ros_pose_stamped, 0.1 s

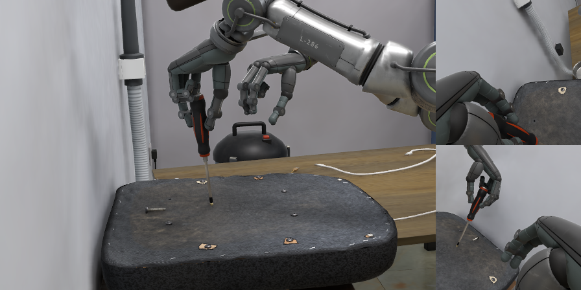R 829 -82 374, 27 41 -87, 70 54 47, 44, tips 18 24 148, 28 86 149, 8 86 149, -12 48 79, -26 47 71. L 915 173 412, 10 -1 -99, -81 57 -9, 20, tips 18 -37 148, 28 -73 149, 8 -76 149, -11 -48 76, -25 -47 69. Camera 677 1450 672, 16 -96 -23, -99 -15 -4
right_pose: {position: {x: 0.8288, y: -0.0816, z: 0.3739}, orientation: {x: 0.411, y: 0.876, z: 0.251, w: 0.035}}
right_gripper: {position: 0.0442}
right_thumb: {thumb_x: 0.0180, thumb_y: 0.0245, thumb_z: 0.1478}
right_index: {index_x: 0.0283, index_y: 0.0865, index_z: 0.1487}
right_middle: {middle_x: 0.0076, middle_y: 0.0864, middle_z: 0.1491}
right_ring: {ring_x: -0.0116, ring_y: 0.0481, ring_z: 0.0786}
right_little: {little_x: -0.0256, little_y: 0.0466, little_z: 0.0711}
left_pose: {position: {x: 0.9150, y: 0.1730, z: 0.4117}, orientation: {x: -0.460, y: 0.886, z: -0.027, w: 0.043}}
left_gripper: {position: 0.0196}
left_thumb: {thumb_x: 0.0183, thumb_y: -0.0370, thumb_z: 0.1476}
left_index: {index_x: 0.0283, index_y: -0.0729, index_z: 0.1487}
left_middle: {middle_x: 0.0078, middle_y: -0.0759, middle_z: 0.1491}
left_ring: {ring_x: -0.0115, ring_y: -0.0479, ring_z: 0.0759}
left_little: {little_x: -0.0252, little_y: -0.0466, little_z: 0.0687}

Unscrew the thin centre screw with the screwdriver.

right_pose: {position: {x: 0.8288, y: -0.0817, z: 0.3739}, orientation: {x: 0.411, y: 0.876, z: 0.251, w: 0.035}}
right_gripper: {position: 0.0443}
right_thumb: {thumb_x: 0.0179, thumb_y: 0.0243, thumb_z: 0.1478}
right_middle: {middle_x: 0.0076, middle_y: 0.0871, middle_z: 0.1484}
right_ring: {ring_x: -0.0116, ring_y: 0.0482, ring_z: 0.0778}
right_little: {little_x: -0.0254, little_y: 0.0466, little_z: 0.0712}
left_pose: {position: {x: 0.9147, y: 0.1736, z: 0.4100}, orientation: {x: -0.468, y: 0.882, z: -0.027, w: 0.043}}
left_gripper: {position: 0.0046}
left_thumb: {thumb_x: 0.0193, thumb_y: -0.0554, thumb_z: 0.1426}
left_index: {index_x: 0.0267, index_y: -0.0643, index_z: 0.1462}
left_middle: {middle_x: 0.0069, middle_y: -0.0649, middle_z: 0.1448}
left_ring: {ring_x: -0.0115, ring_y: -0.0479, ring_z: 0.0725}
left_little: {little_x: -0.0242, little_y: -0.0476, little_z: 0.0658}
